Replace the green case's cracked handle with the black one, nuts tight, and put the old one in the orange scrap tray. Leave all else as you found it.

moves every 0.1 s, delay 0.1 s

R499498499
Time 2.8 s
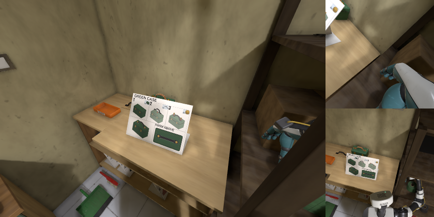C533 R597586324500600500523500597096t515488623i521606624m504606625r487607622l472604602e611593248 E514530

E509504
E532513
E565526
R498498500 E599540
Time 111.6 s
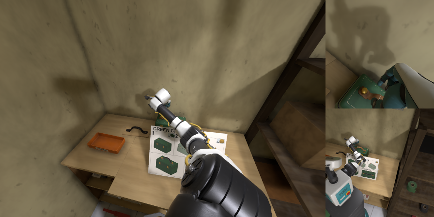C537 R497637431500600500513500599018t515524625i515570626m506543574r490540566l478539560e530600334 E446537

R493527502501511500500
R498521500501507500500
R500514498500504500500
R501507498500502500500
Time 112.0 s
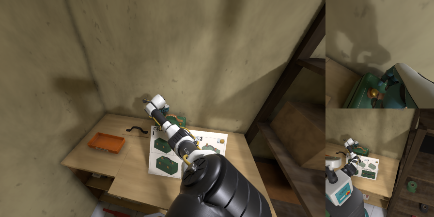C537 R495648432500600500529500596018t515524625i515570626m506543574r490540566l478539560e519602332 E446537

hold
hold
hold
R500498499t500512500i500488500
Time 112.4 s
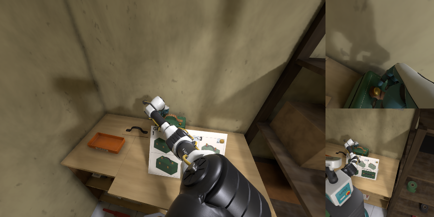C537 R494651432500600500530500595018t515524625i515570626m506543574r490540566l478539560e517602332 E446537

R500498499t500506499i500494499l501500499
Rt500505499i500495499l501500500
R500498499500499500500t501503499i501495499
Rt501510498i501489498m500500498r500500498l500500499
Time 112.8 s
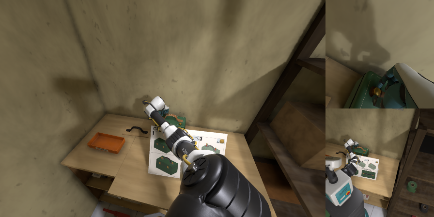C537 R494651432500600500530500595009t515530624i515563625m506543574r490540566l479539559e517602332 E446537

Rt502517495i503483495m500500497r500500497l500500497
Rt502519494i503482494m500500497
R500498498501496500500m500500497r500500497l501500497
R500497498501482500500t501516495i502485495m500500497r500500497
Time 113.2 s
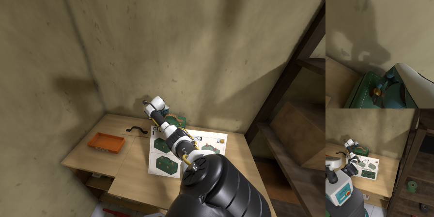C537 R494651433500600500529500596006t515531624i516560626m507543571r490540563l479539557e516602333 E446537

R500498498500467500500t501513497i501488496m500500497l501501498
R501498498500458500500t501508498i501492497m500500497r500500497l500500498
R501498498500456500500t501510498i501490497m500500497l500500498
R501498498500457500500t501512496i502488496m500500497r500501497l500500498
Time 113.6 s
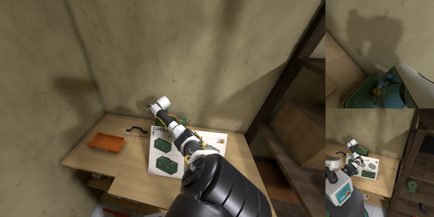C537 R494651433500600500487500599006t515531624i516561626m507544568r490540560l479540554e526602332 E446537

R500498498500459500500t501514496i502486495m500500497l500501498
R500497499500471501500t501516495i503484494m500500497r500501498l500501498
R500497499501485501500t501517495i503482494m500501498r500501498
Rr500501499l500501499
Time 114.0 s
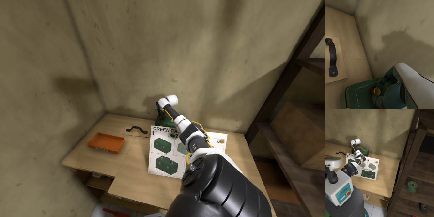C537 R494651432500600500444500583006t515531624i516560625m507544564r490541557l478541552e532597336 E446537

Rt501518494m500501499
Rr500502499
Rt501512496i502489496r500501500
Rt500503499i500497499r500499500
R500498498500505500500t500498500i500501500m500500501
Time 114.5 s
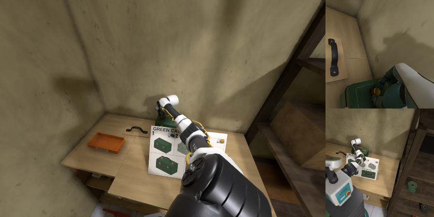C537 R494651433500600501442499582007t515531624i516560626m507545563r490542556l478542551e532597336 E446537

R500498498499518500500t500496500i499504500r500499500
R500498498499530500500t500494500i500507500r500500501l500499501
R500498497500539500500i499507500m500500502r500498503
R500498498500545500500t500499500i499504500m500497505r500499506l501498505
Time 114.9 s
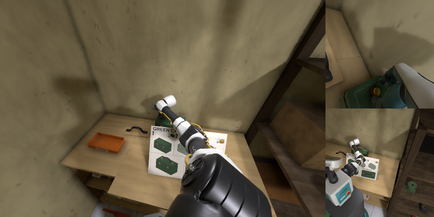C537 R494651433500600500466500594014t515526624i516565626m507545564r490541557l478541552e531599334 E446537

R500498498500550500500m500500506r500499504l501499504
R499498499500551499500m499500506r500500503
R499498498500547499500i500499500r500500502l500500502
R499498498500538499500
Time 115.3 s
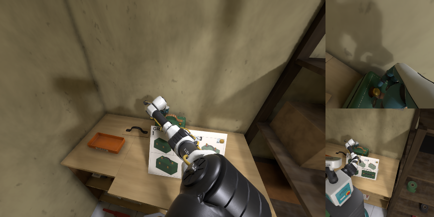C537 R494651433499600500530500595015t515526624i515568626m506544570r490540562l479540556e519603332 E446537

R500498498500531499500m500500502r500500502l500500502
R500498498500527499500m500500502r500500502l500500502
R500498497500520499500m500500502
Rm500500502r500500502
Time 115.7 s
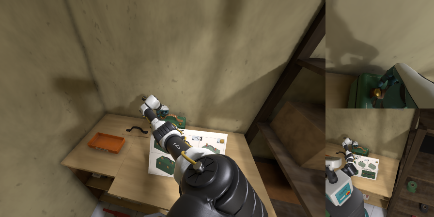C537 R495651433499600500566500575015t515526624i515568626m506544572r490540564l478539558e503595335 E446537

Rr500501501l500500501
hold
hold
R501497497
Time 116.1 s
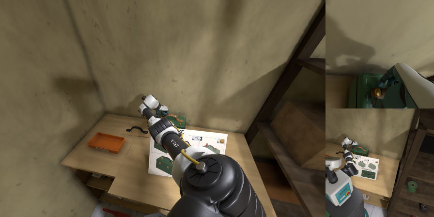C537 R494651433500600500569500572015t515526624i515567626m506543574r490540566l478539559e499590336 E446537

Rt500502500i500496500
Rt500510500i500494500
R501497496t500505500i501494500
Rt500502500i501493500
Rt500503499i500496499
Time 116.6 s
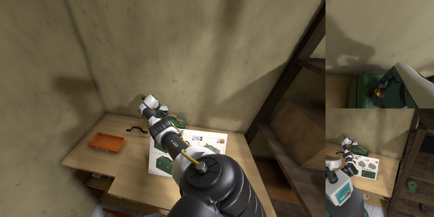C537 R494651433500600500569500572008t515530625i515563626m506544574r490540566l478539559e499591336 E446537

Rt500509497i501491497m500500498r500500498l501500498
R501497497500499500500t501515495i502487495m500500497r500500497
R501497497500491500500t501515495i502487495l501500497
R502497497500481500500t500515495i502486495m500500497r499500497
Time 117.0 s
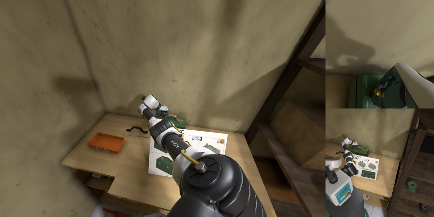C537 R494651432500600500569500572006t516531624i516560625m506544573r491540564l479539558e500592336 E446537

R502497497500473500500t500514496m500500497r499500497l500500498
R502497497500467500500t499514496m500500497l500500498
R502497497500459500500m500500497r500500497l500501498
R502497497500452501500
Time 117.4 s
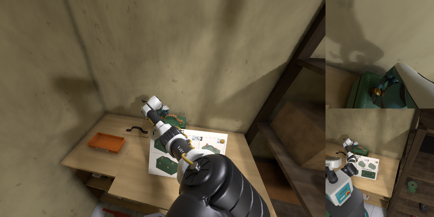C537 R495651432500600500543500590006t517532624i516560625m506544569r490540561l479540555e512601333 E446537

R502497497500449501500m500500497r500501497l500501498
R502497497501450500500
R501497498501454500500m500500497r500501498l500501498
R502497498500458500500
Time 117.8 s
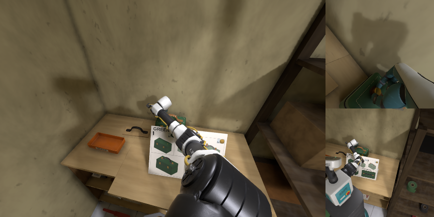C537 R494651432500600500481500598005t517533624i516561625m506544566r490541558l478541553e529602333 E446537

R502496499500470501500
Rt497512496i502485495m500501498r500501499l500500499
R501497498501495501500
hold
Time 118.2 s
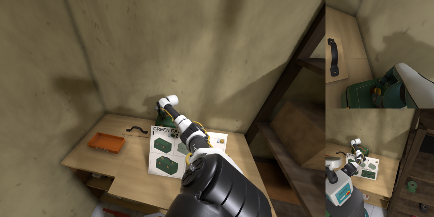C537 R494651432500600500443500582005t517533624i516561625m506544564r490541557l478542552e533597336 E446537

hold
R502497499500501500500t499508498i502490497r500501500
R502497499500503500500t500502499i500497499r500501500
R502497499500515500500t500498500i500501500r500499500
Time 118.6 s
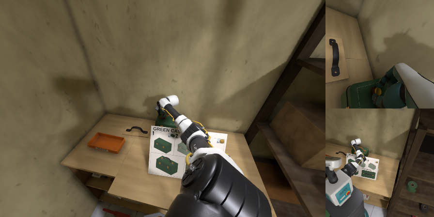C537 R494651432499600500442499582006t516532624i515561625m506545563r490542556l478541551e533597336 E446537

R502497499500528500500t500497500i499503500r500499500
R502497498500538500500t500496500i500504500
R500498498500544500500
R499498498500549499500i500503500m500500502r500500501l500500501
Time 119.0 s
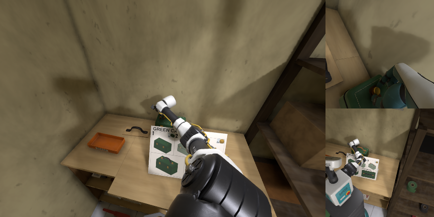C537 R495650432499600500470500595011t516529624i515564626m506545563r490542556l478541551e532600333 E446537

R498498499500551499500t500499500r500498503
R498498498500549499500t499499500m500498507r500499506l501498505
R499498498500541500500m500497506l501499503
R500498498500534499500m500500505r500500503l501498506
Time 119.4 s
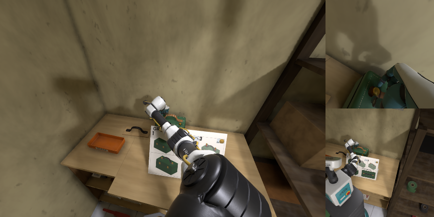C537 R495651432499600500534500594014t516527624i515567626m506544565r490540559l478541553e516602333 E446537

R501498498500529499500m500501504r500500502
R499497497500520499500m500501504r500500502l500499504
R499497497500510500500m500500502r500500502
Rm500500502r500500502
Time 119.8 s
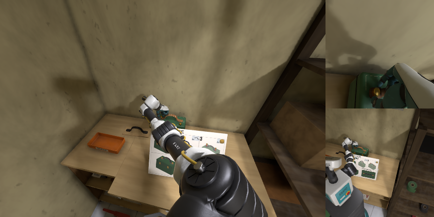C537 R495651432500600500568500574014t515527624i515568626m507544572r490540563l479539558e501593336 E446537

Rr500500502
hold
hold
hold
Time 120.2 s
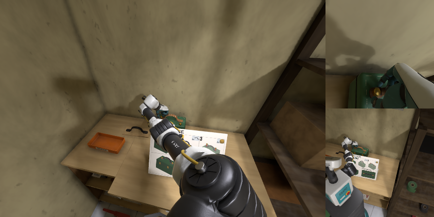C537 R495651432500600500569500572014t515527624i515568626m507544574r490540566l478539560e500592336 E446537

R501497496
hold
hold
hold
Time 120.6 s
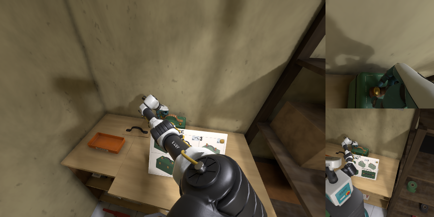C537 R495651432500600500569500572014t515527624i515568626m507544574r490540566l478539560e501593336 E446537

R500497498t499503500i500495499
Rt499510500i500494500
Rt500509500
R500498498500499500500t500501500i500496500
Rt500501499i500498499
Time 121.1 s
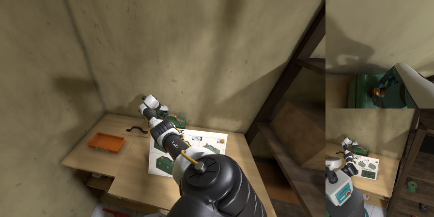C537 R495650432500600500569500572007t514531625i515563626m507544574r490540566l478539560e500592336 E446537

R501498498501497500500t501507498i501493498r500500499l501500499
R501498498501488500500t502513496i502489496m500500497r500500497l501500497
R501498498500478500500t502516495i502486495
R501497498500471500500m500500497r500500497
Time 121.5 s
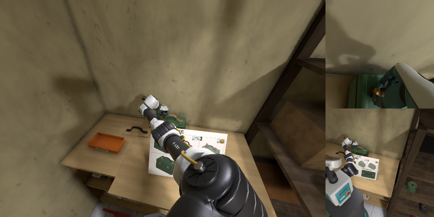C537 R495651432500600500565500576006t515532624i515561625m507544573r490540565l479539559e503595335 E446537

R501497498500463500500i502487496m500500497r500500497l501501497
R501497498500456500500m500500497
R501497498500451500500t500514496m500500497r500500497
R500497498501449501500m500500497r500500497l500500498
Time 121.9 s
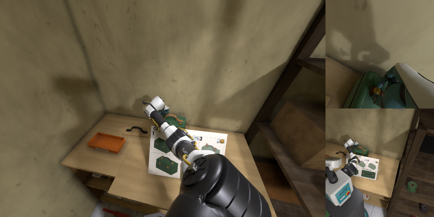C537 R495651432500600500523500597005t516533624i515561625m507544569r491540561l479540555e519603332 E446537

R500497498501451501500
R500497498500456501500i502486495m500500497r499501497l500500498
R500497498500463501500
R500497498500476501500t499513496m500500497l500501499
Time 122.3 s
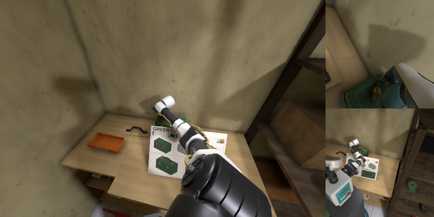C537 R494651432500600500460500592005t516533624i515562625m507544566r490540558l479540553e532600334 E446537

hold
R500497498
Rm500501499r500502499l500501499
Rt500512496r500501499
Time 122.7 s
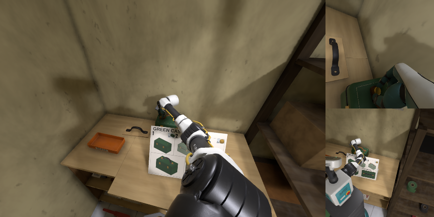C537 R494651432500600500442500582005t515533624i515562625m507544563r490541557l479541552e533597336 E446537

Rt500506498i501493498
Rt500499500i500501500m500499501r500499501l500499501
R500497498500509500500t500498500i500503500r500499501
R500497498500523500500t500496500i500504500
R500498498500534500500i500503500
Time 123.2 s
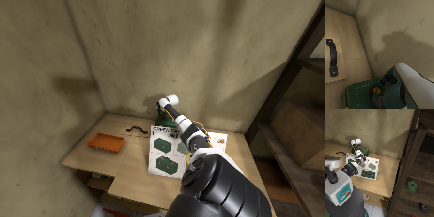C537 R494650432500600500448500586008t515531624i515564625m507544563r490541557l478540552e533597336 E446537

R500498498500542500500t500497500m500500501r500500501l501500501
R500499498500547499500t500498500m500500505r500498503l501499504
R499499498500551499500t500498500i500501500m499499507r500499506l501499503
R499498498500551499500m499499507r500500504
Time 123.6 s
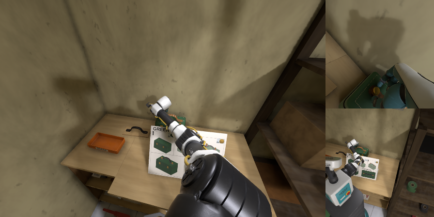C537 R494650432499600500503500600013t515528624i515566625m507544566r490540559l479540554e527602332 E446537

R499498498500545499500m499501504r500500503l500500502
R500498498500537499500m500501503r500500502
R500498498500532499500m500500502r500500502
R500497498500525499500m500500502r500500502l500500502
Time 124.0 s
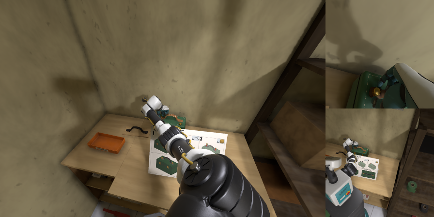C537 R495651432499600500556500583014t515527624i515568625m506544572r490540563l478539557e509599334 E446537

Rm500500502r500500502
hold
Rl501500501
Rl501500501
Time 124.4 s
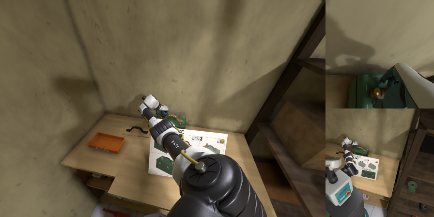C537 R495650432500600500569500572014t515527624i515568625m506543574r490540565l478539558e500592336 E446537

R501498497t500505500i500494500
R501498496t500501500i500498500
Rt501506499i501493498m500500499r500501499l500500499
Rt500503500i500495500m500501500r500501500l500500501
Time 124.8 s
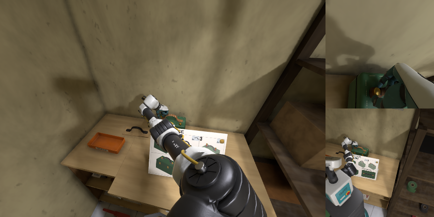C537 R495651432500600500569500572010t515529624i516564625m506543574r490540566l479539559e500592336 E446537

Ri500497500
Rt500501500i499500500r500500501l500500501
R501498498500497500500t501506498i501495498m500500498r500500499l500500498
R501498498500487500500t501511496i502490496m500500497r500500497
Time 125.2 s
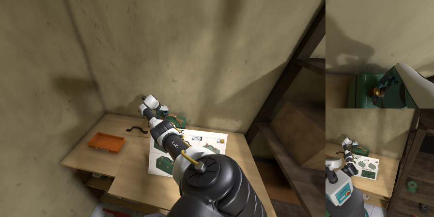C537 R495651432500600500569500572008t515530624i515562625m506544574r490540566l479539560e500592336 E446537

R501498498501477500500t501512496i502489496l501500497
R501498497501470500500t501513496i502488496m500500497r500500497l501501497
R501497498500463501500m500500497r500500497
R501497498500455500500t500512497m500500497l500500498
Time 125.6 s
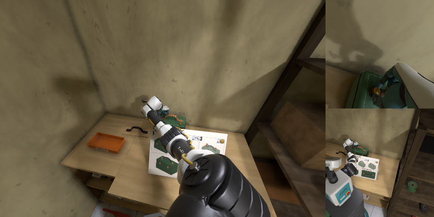C537 R495651432500600500544500590006t516532623i516561625m506544571r490541562l479540556e510600333 E446537

R500497498500450500500m500500497r500500497l500500498
R500497497500449500500m500500497l500500498
R500497498500452501500
R500497498500456501500m500500497r500501497l500501498
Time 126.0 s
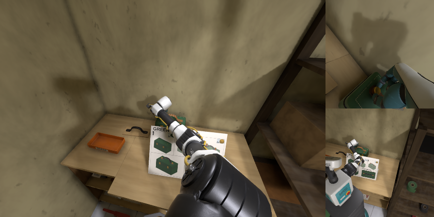C537 R494651432501600500480500598005t515533623i516562625m507544567r490540559l479540554e528602332 E446537

R500497498500463501500
R500497498500478501500
Rt501510497i502486496m500501498r499501499l500501499
hold
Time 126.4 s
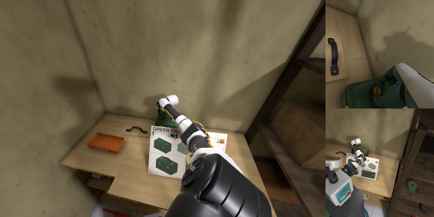C537 R494651432500600500442500582005t515533624i516562625m507544564r491541557l478541552e533597335 E446537

hold
Rt501509497i501488496r500501499
R500498497500503500500t501504499i501494498
R500498497500515500500t500499500i500501500r500499500
R501498497500527500500t500498500i500503500r500499501
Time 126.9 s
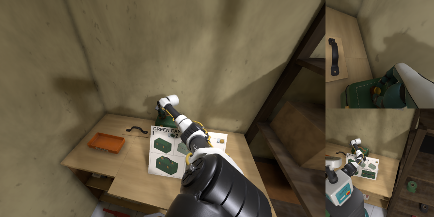C537 R494651432500600500443500582006t515533624i515562625m507545563r490542556l478542551e533597335 E446537

R501498497500537500500t500497500i500504500
R501498498500544500500t500497500i500502500
R499498499500549500500
R499498499500551500500
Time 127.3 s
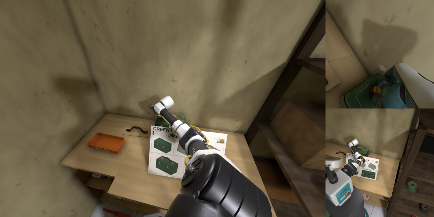C537 R495651432500600500484500599011t514530624i516566625m507545563r490541557l478542551e530602333 E446537

R499498499500549499500t501498500m500499505r500499502l501498503
R499498499500542499500i500501500m500499506r500499506l500499503
R499498498500536499500t500498501m500500506l501498505
R500498497500530499500i499501500m500498505l500499503
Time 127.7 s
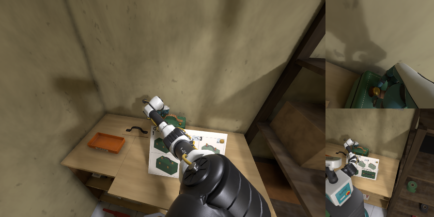C537 R495651432499600500546501589013t515528624i516566625m507544567r490540559l479540553e512601333 E446537

R501497497500520499500m500498504r500500502
Rm500499504r500500502l500500502
Rr500500502
Rr500500502
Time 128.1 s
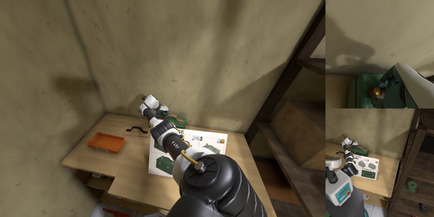C537 R495651432500600500570500572014t515527625i515567625m507543572r490540563l478539557e501592336 E446537

Rm499501501r500500502l500500502
R499498497t500506500i501490500
hold
R499497497t500506500i500494500
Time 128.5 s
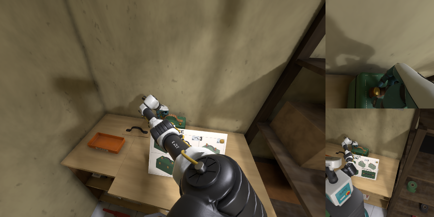C537 R495651432500600500569500572013t515527625i515566626m506543574r490540566l478539559e500592336 E446537

R500497497500499500500t500502499i500497499
Rt501507498i501492497m500500499r500500499l501500499
Rt501512496i502486495m500500497r500500497l501500497
R501497498501493500500t502514495i503483494
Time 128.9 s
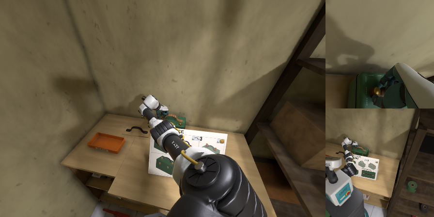C537 R495651432500600500569500573008t515531624i515562626m506544574r490540566l478539559e500593336 E446537

R500497498501482500500i503484495m500500497r500500497
R500497498500472500500m500500497r500500497l501500498
R500497498500466501500t501514496m500500497l501500498
R500497498500458501500m500500497r500500497l500500498
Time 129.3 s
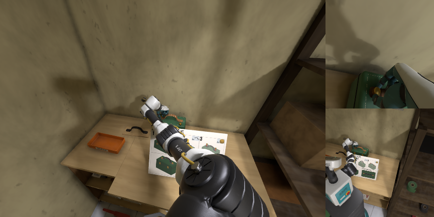C537 R495651432500600500553500585006t515532624i516561626m506544570r490540562l479540556e508599333 E446537

R500497497500452500500m500500497r500500497l500500498
R500497497500449500500
R500497497500451501500t500512496m500500497r500501497l500501498
R500497497500455501500
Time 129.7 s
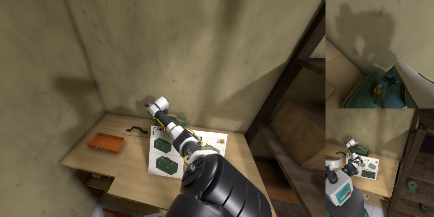C537 R494651432501600500496500600005t516533624i516561626m506544567r490540559l479540554e526603332 E446537

R500497497500459501500m500500497l500501498
R500497498500471501500
R500496498500485501500t501512497m500501498r499501499l500501499
Rt501511497
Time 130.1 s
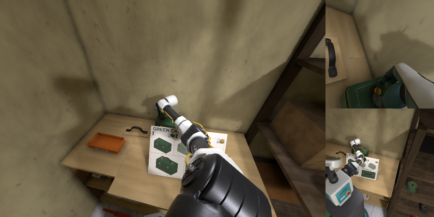C537 R494651432500600500445500583005t515533624i516561626m506544564r490541557l479541551e533597335 E446537

Rt501509498i501488496
Rt501510497i502487495r500502499
Rt501507498i501491497r500501500
R501497497t500502500i501498500r500499500
R501497497500505500500t500499500i500502500r500499500
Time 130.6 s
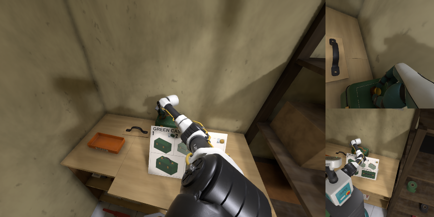C537 R494651432500600500442500581007t515532624i516561626m506545563r490543556l478542551e533597335 E446537

R501497498500518500500t500497500i500503500
R501498498500530500500t500494500i500506500m500500501r500500501l500499501
R500498498500539500500i499505499m500498504r500498503l500498504
R500499498500546500500t500497500m500497506r500499506l500499503
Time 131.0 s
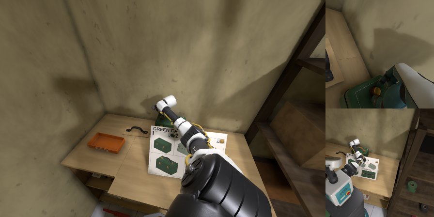C537 R494650432499600500465500594013t515528624i516566626m506545563r490541557l478541552e533599334 E446537

R499499499500550500500i499501499m500499505l501499505
R500499498500552499500m500500503r500500503
R499498498500548499500i500499500m500500502r500500502l501499504
R499498498500540499500m500500502r500500502
